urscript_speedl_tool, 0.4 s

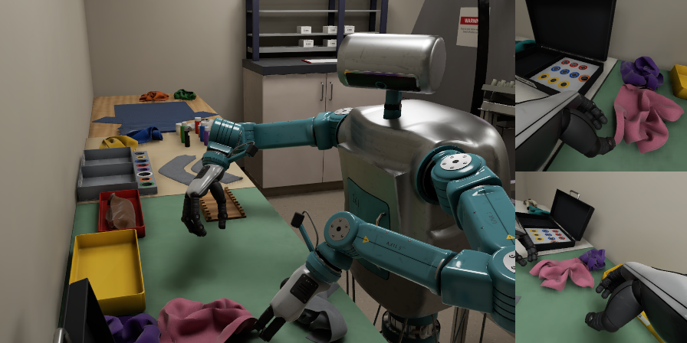R -103 457 1025, 22 94 -26, -76 0 -65, 39, tips 15 20 124, 21 74 126, 4 74 126. L 16 537 797, -40 77 50, 48 -29 83, 26, tips 15 -26 124, 21 -68 125, 4 -68 125. Base. Camera 589, 0 31 95, 100 0 0

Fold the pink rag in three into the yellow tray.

speedl(in_tool([0.000, 0.000, 0.000, 0.00, 0.00, 0.00]), a=5) # right
rq_move(150) # right
set_thumb([0.000, 0.000, 0.000]) # right
set_index([0.000, 0.000, 0.000]) # right
set_middle([0.000, 0.000, 0.000]) # right
speedl(in_tool([0.015, 0.007, 0.051, 0.02, 0.01, 0.00]), a=5) # left
rq_move(185) # left
set_thumb([0.000, 0.000, 0.000]) # left
set_index([0.000, 0.000, 0.000]) # left
set_middle([0.000, 0.000, 0.000]) # left
set_base([0.000, 0.000, 0.000])
